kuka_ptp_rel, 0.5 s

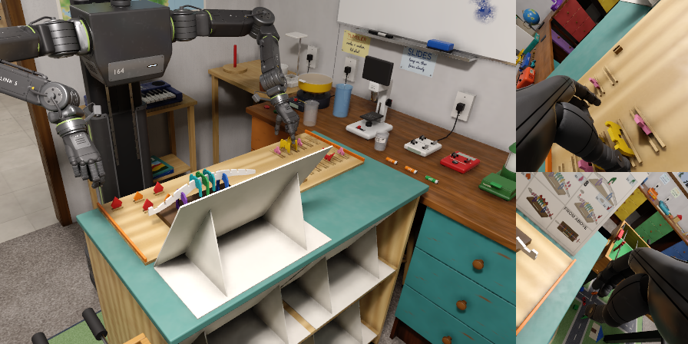R joints 109 71 -121 113 60 -50 55, 518 -312 178, 0 0 -100, 100 1 0, 19, tips 13 24 105, 20 55 105, 5 55 105, -9 34 55, -19 34 49. L joints 94 82 -124 115 41 -37 60, 454 376 72, 0 0 -100, -100 0 0, 51, tips 12 4 105, 12 -83 105, 5 -36 62, -9 -34 55, -18 -33 50. Torso joints 738. Base. Camera 1406 -574 721, -65 57 -51, 64 77 4

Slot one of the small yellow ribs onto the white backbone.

R: PTP_REL {A1 -0.02, A2 -0.03, A3 0.01, A4 0.01, A5 -0.04, A6 -0.02, A7 0.05}
R: GRIP(19.2)
L: PTP_REL {A1 -1.49, A2 -0.91, A3 -0.20, A4 -1.17, A5 -1.85, A6 1.32, A7 1.84}
L: GRIP(48.7)
L: SET_thumb({thumb_x -0.1, thumb_y -2.0, thumb_z 0.0})
L: SET_index({index_x 0.0, index_y 3.0, index_z 0.0})
